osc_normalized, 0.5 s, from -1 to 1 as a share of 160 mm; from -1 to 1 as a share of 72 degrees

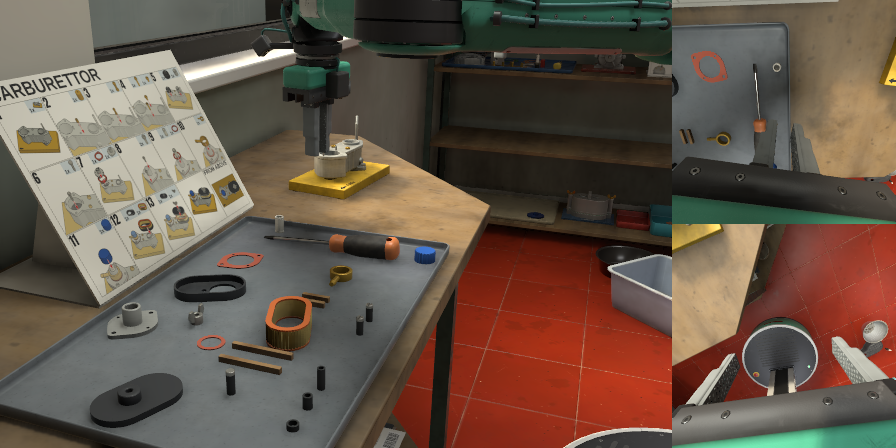R 487 -117 259, 0 0 -100, 0 -100 0, 110. L 584 356 147, 1 0 -100, 8 -100 0, 17. Base. Camera -62 1171 404, 56 -75 -34, -80 -60 1

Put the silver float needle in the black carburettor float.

[0.000, 0.000, 0.000, 0.000, 0.000, 0.000, -1.00, -0.336, 0.647, -0.086, 0.000, -0.001, 0.207, 0.69, 0.000, 0.000, 0.000]
